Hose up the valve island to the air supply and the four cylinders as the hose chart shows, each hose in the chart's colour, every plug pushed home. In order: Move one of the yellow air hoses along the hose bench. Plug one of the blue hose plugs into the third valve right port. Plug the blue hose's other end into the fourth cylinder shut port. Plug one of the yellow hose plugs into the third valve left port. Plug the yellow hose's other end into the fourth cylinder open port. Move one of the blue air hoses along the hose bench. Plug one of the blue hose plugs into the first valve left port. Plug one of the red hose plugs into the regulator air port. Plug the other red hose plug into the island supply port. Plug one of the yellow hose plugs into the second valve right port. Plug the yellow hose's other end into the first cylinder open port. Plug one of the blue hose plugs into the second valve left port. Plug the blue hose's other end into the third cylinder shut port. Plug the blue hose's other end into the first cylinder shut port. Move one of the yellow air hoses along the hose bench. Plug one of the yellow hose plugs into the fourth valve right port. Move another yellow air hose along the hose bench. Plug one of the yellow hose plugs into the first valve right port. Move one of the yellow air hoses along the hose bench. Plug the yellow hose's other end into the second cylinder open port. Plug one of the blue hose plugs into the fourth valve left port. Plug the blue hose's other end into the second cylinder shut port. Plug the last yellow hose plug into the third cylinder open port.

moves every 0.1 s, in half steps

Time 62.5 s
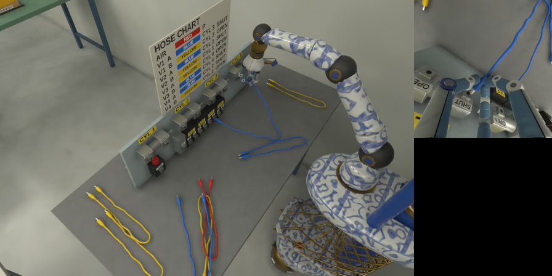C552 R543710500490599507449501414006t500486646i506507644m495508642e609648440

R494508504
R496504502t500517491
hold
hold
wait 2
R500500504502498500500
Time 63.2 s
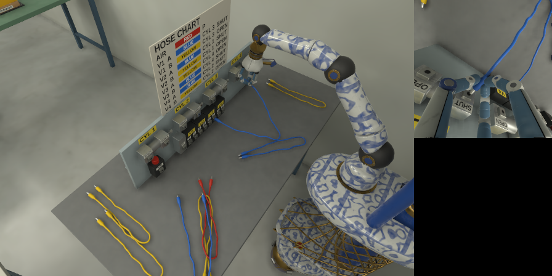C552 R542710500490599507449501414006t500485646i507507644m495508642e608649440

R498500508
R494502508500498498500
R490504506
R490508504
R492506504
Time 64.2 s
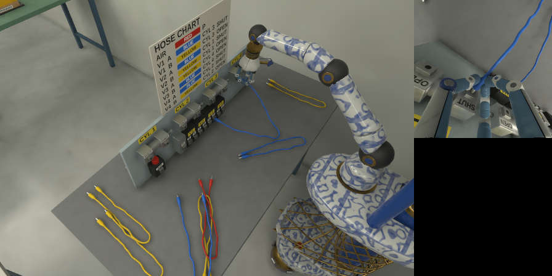C552 R539712503490599508450502413007t500485646i507507644m495508642e605653443

R496492502502500502500t500522487i482486486m515486488
R496490504502500502500t500524485i480485483m517485485
R496492504502500504500
R496494502
hold
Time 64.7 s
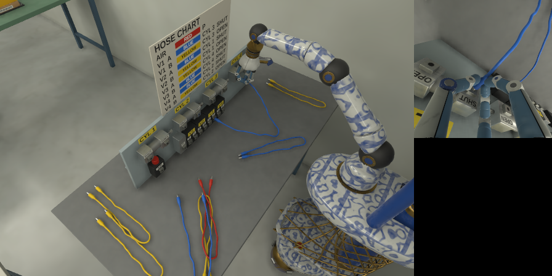C552 R539710503489599509450502413006t500486645i506508644m495508642e605653442

hold
R498496502504498504500
R498498502508498508500
R496498502510498512500
R494498502510498512500
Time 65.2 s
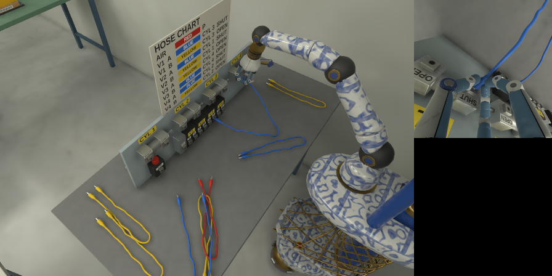C552 R538711504483598514451503413006t500486645i506508644m495508642e608649441

R490496506506498508500
R486496510
R484498512
R486500510
hold
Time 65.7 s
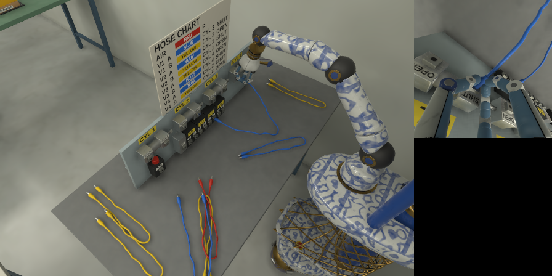C552 R537710505481597515451504413006t500486645i507508644m496509642e608649441

Rt500521488i478483482m516484485
R496498502
R500498498
R500498498
R500498498
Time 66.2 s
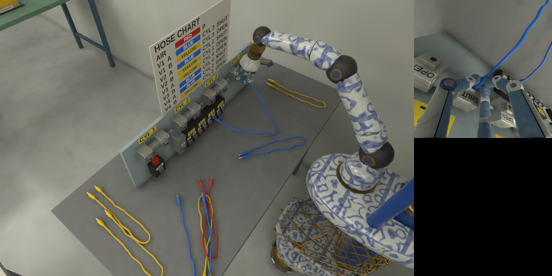C552 R537710504481597515451504413006t500486646i506508644m495508643e609648440

Rt500522487i480485483
hold
Rt500517490i485488488m514489488
Rt500506498i494496497m505496497
R500500500t500499500i501500500m499500500
R500498500t500499500i501500500m499501500
R502496498t500499499i501500499m498501500
R508490494t500499499i502501499m498501500
R514482492t500495500i506503501m494503501
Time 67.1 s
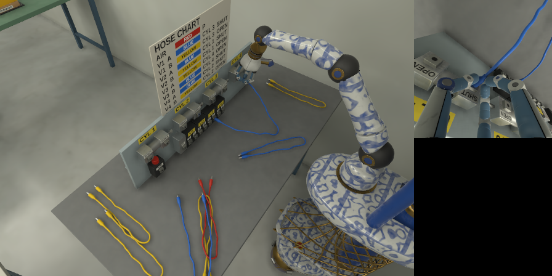C552 R538709503480597515452504413012t500482646i509509644m492509643e610646439

R524480496500502498500t500492500i511504502m489504502
R536482502498504498500t500493501i511503503m488503503
R550492516498506500500m491502502
R560506532496508500500i505501501m494501502
R566526552494510498500
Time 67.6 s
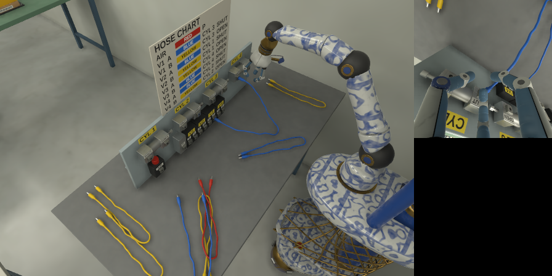C552 R551707508481597514447502415034t500475647i521513647m479513646e616642438

R568544568494514498500
R568558576496516498500m499500500
R566566576496516498500
R564572576494516498500
R564574576496518500500
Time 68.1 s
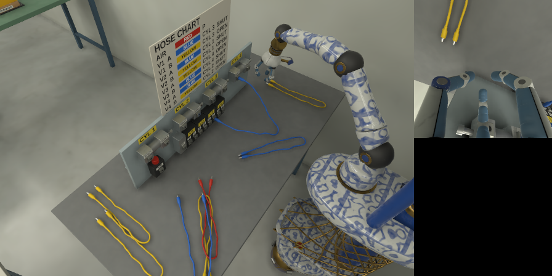C552 R569725529485598511435499424035t500474647i522513647m478513647e620651451

R562576574496516500500
R558574568496514498500
R550572558498514498500
R538564544500510498500
R526554530500508500500
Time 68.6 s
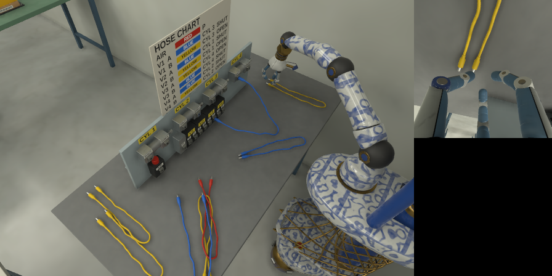C552 R583744544488599509426497432035t500474647i522513647m478513647e623667464

R514542520500504500500
R508526508
R502516502
hold
hold
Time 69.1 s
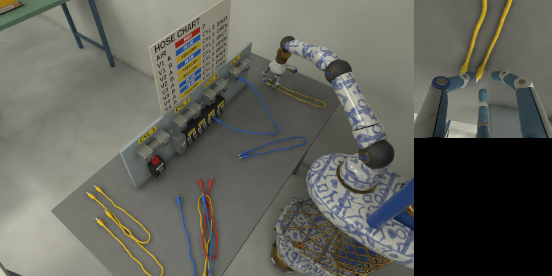C552 R584750546488599510426497433035t500474647i522513647m478513647e623672467

hold
R500504498500494500500
R502508498502488498500
R504512500502482498500
R504516498502480498500
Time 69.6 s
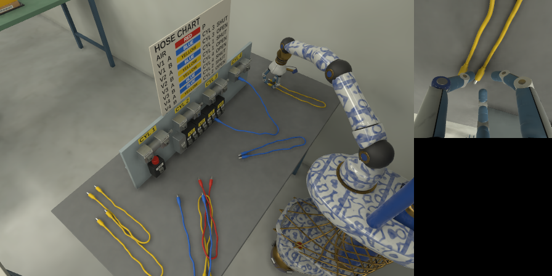C552 R584752546488599509433499426035t500474647i522513647m478513647e624672467

R504520498502486498500
R502520498502492500500
R500516500
R500510500
R500506500
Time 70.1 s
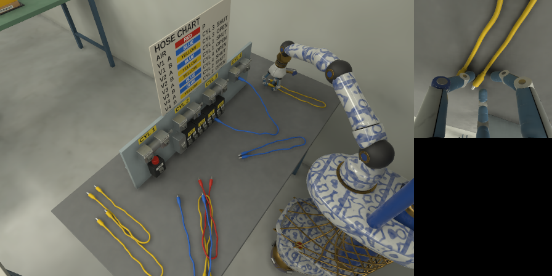C552 R585755545488599510437500422034t500474647i521513646m478513647e624673467

hold
R500506502i502501501
hold
Rt500503500i500500501m502499500
Rt500505500i498498501m504497500
Rt500505500
R500508502t500505500i498498501m505497500
Rt500505500i498498501m505498500
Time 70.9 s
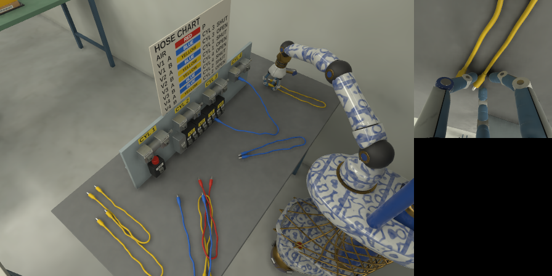C552 R585756545488599509437500422026t500479647i518511645m481510647e624673468

Rt500505500m505498500
Rt500505500i499499502m505497500
R498508500t500499500i498499502m500499500
R498510500i498498501
R500512500i497498501
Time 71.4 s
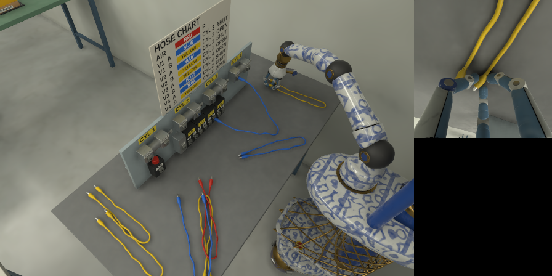C552 R585756545488599510437500422018t500483647i513508646m484509647e624673468

R500514500i498498501
R500514502t500509496i493496496m513493493
R500516502t500518491i484490489m523486485
Rt500524486i476485481m528483479
Rt500522488i478484482m520484485
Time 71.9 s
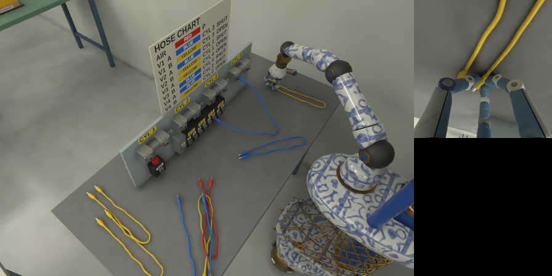C552 R585756546488599511437501422007t500485645i508507644m495508643e624673468

Rm515484487
Ri480483483m513484488
hold
hold
R496502498i480483482m512483488
R496490498
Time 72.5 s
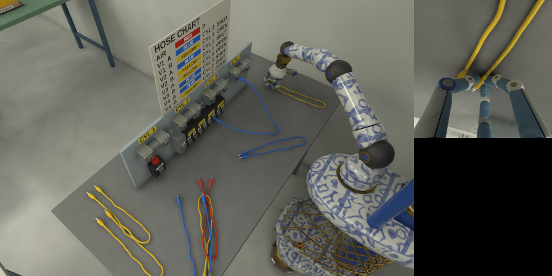C552 R585756546488599510437500422006t500485645i508506643m495507643e624673468

R498482498i481482482m512483488
R502476500t501519490i488485489m505486494
R500472500t501518491i490486491m503487496
R500468500t501519490
R500470500t500517492i486491490m513490490
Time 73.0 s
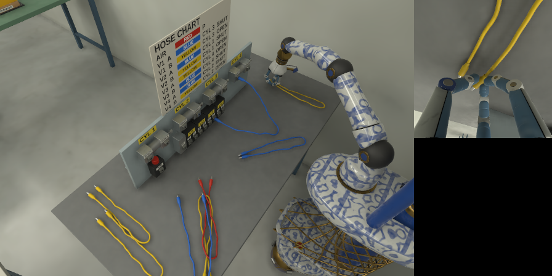C552 R585750546488599510437500422007t500484646i508506644m494506644e624670467

R500474500
R500486500
hold
hold
R500494496
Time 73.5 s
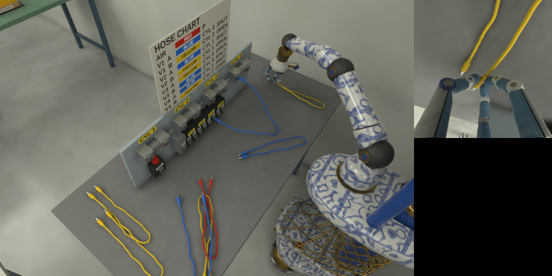C552 R585746546488599510437500422006t500484646i507507644m495507643e625669466

R500486490
R502476478
R506472460e504442466
R510464442502498500500t500518491i485489489m513488489e510422450
R512456426t500520489i482487486m516487487
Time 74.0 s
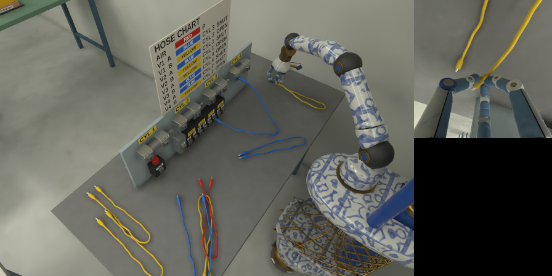C552 R586741539487599510437500422006t500485646i507507644m495507643e626657459

R512454412500498502500t500522487i480486483m518485484
R514456402500496502500t500523486i479485482m519484482
R516456398
R514456396500498500500m519484483
R508460400500496500500
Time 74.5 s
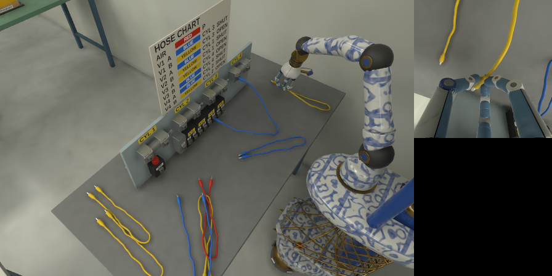C552 R590728511485598513439501421006t500485646i507507643m496507643e634635437

R502464400
R490472402498498500500
R478482404498496502500
R462492408
R448500412500498500500
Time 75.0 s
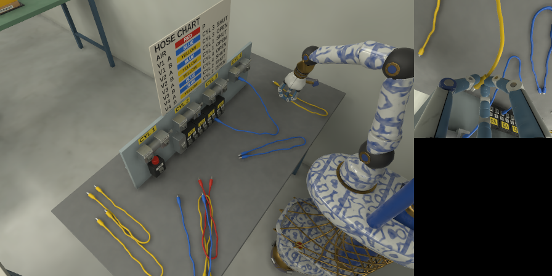C552 R586722485483598513441501419006t500485646i507507643m496507643e638625417

R438506414500496500500t500520488i481487485m516485485
R434508414t500518491i484488488m514487488
R432506418500498502500t500516492i486489490m512488490
R430504426502498502500
R424504438502496502500
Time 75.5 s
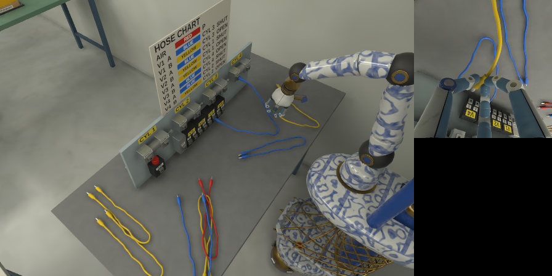C552 R567723462482597515443502418006t500485646i507507644m496507643e636624410

R418504452
R410506468500498502500
R406512480502496502500t500518491i485489489m513488489
R400522488
R396528494502498504500t500520489i482487486m515486487
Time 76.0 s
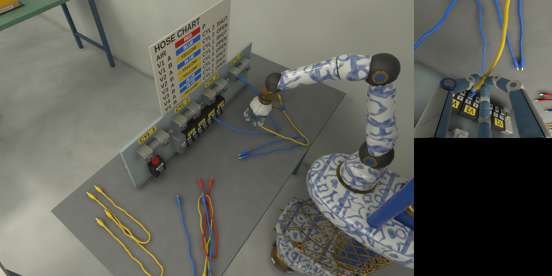C552 R542727454482597515445503416006t500485646i507507644m496508643e621630416

R398532496502498504500t500522487i480486483m518484484
R402532498502498504500t500523486i479485482m519484482
R414534500502498504500
R426534504
R442532508502498502500
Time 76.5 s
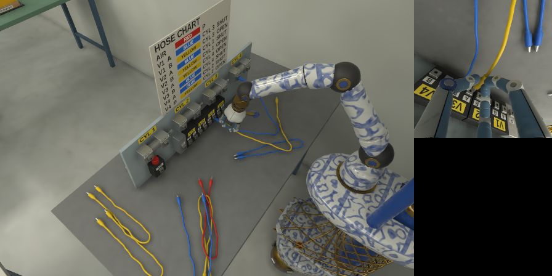C552 R519735453480597516447503415006t500485646i507507643m496508643e602643423

R456530512
R472524514
R484518512
R490512508t500520489i482487486m516485486
R494508506t500516492i487490490m511488490
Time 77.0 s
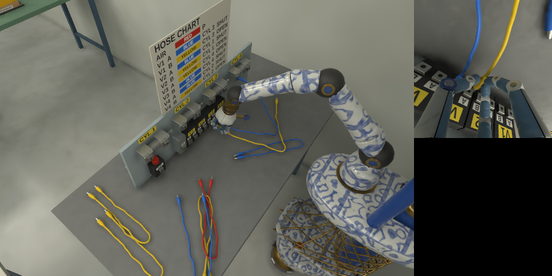C552 R510742456479596517447503415006t500485646i507507643m496508643e595650425

R498504504500500502500
hold
hold
hold
R494500506494502494500
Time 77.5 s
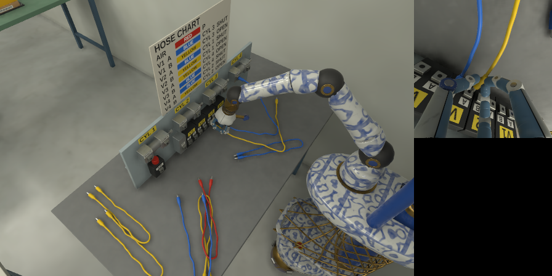C552 R509742456479596517447503415006t500485646i507507643m496508643e595650425

R488500514490504488500
R486504514
R490506506498500498500
R492504502
R490504504
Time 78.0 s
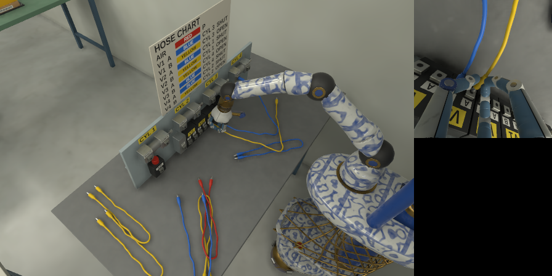C552 R507743458484598512446502416006t500485646i507507643m496508643e590657428

R492502504
R494500504
R496498504t500519490i483488488m514487488
R496498504502500502500t500521488i481487485m516485486
R494496506t500523486i478485482m518484483
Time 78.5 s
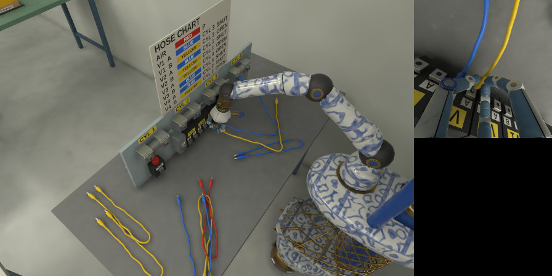C552 R506744459484598513446502416006t500485646i507507643m496508643e589658428

R492494506502500504500
R492494506
R492494508502500504500t500522487
hold
hold
